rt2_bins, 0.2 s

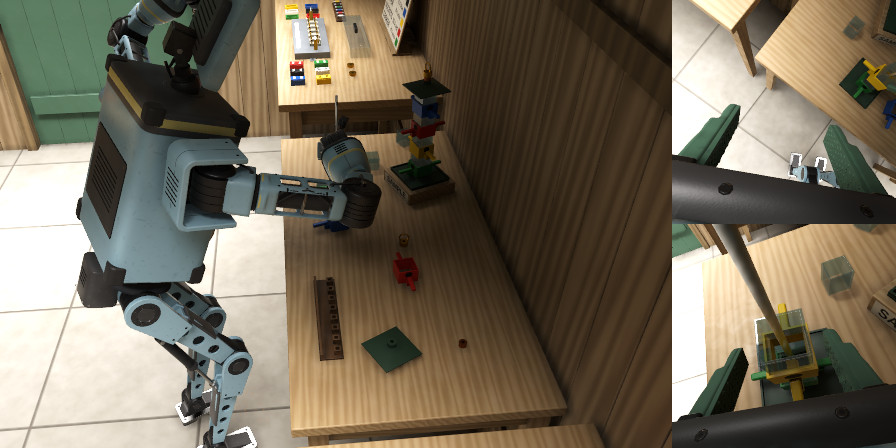R 547 55 924, 39 66 -64, 85 -52 -1, 72. L 357 396 1222, 44 -1 -90, -1 -100 1, 80. Base. Camera -293 -1408 1968, 39 69 -61, 86 -50 -1

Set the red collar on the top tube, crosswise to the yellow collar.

0 118 104 139 128 128 128 69 128 128 128 128 128 128 69 128 128 128
